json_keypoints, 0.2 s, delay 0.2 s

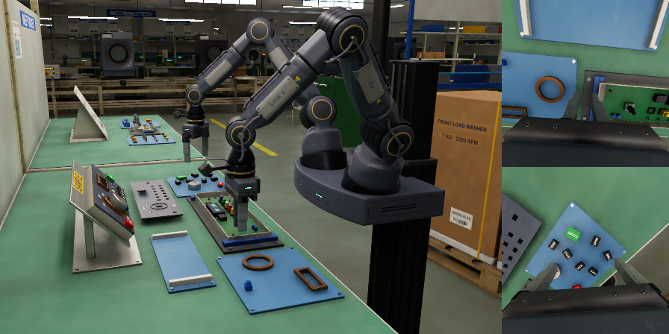R 446 -404 919, 0 0 -100, -70 -71 -1, 110. L 478 237 894, 0 0 -100, 1 -100 0, 23. Base. Camera 795 1245 1302, -31 -92 -24, -95 32 1
{"right": {"points": [445.3, -404.4, 1039.2, 491.5, -357.9, 919.6, 400.3, -450.2, 918.9]}, "left": {"points": [478.3, 236.9, 1013.6, 478.6, 215.1, 893.6, 478.2, 257.9, 893.5]}, "base": [0.0, 0.0, 0.000]}

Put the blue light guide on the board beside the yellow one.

{"right": {"points": [445.3, -404.2, 1039.3, 491.5, -357.7, 919.7, 400.3, -450.0, 919.0]}, "left": {"points": [502.6, 352.1, 1012.8, 503.0, 330.8, 892.8, 502.5, 373.6, 892.8]}, "base": [-0.2, -0.2, 0.000]}
